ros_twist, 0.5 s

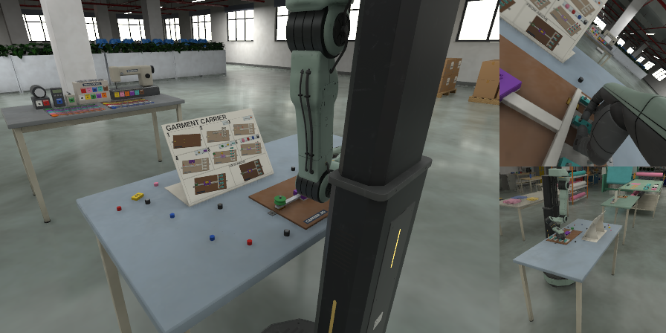R 235 -388 861, 7 -2 -100, 99 -10 7, 2, tips 22 40 128, 24 68 131, 8 54 76, -13 52 67. Base. Camera -352 610 1387, 67 -62 -40, -68 -73 0

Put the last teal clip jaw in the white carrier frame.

twist: {linear: {x: 0.000, y: 0.000, z: 0.003}, angular: {x: 0.00, y: 0.00, z: 0.00}}
gripper: {position: 0.009}
thumb: {thumb_x: -0.001, thumb_y: -0.024, thumb_z: 0.004}
index: {index_x: -0.004, index_y: 0.025, index_z: 0.006}
middle: {middle_x: 0.000, middle_y: 0.000, middle_z: 0.000}
ring: {ring_x: 0.000, ring_y: 0.000, ring_z: 0.000}
cmd_vel: {linear: {x: 0.000, y: 0.000}, angular: {z: 0.000}}
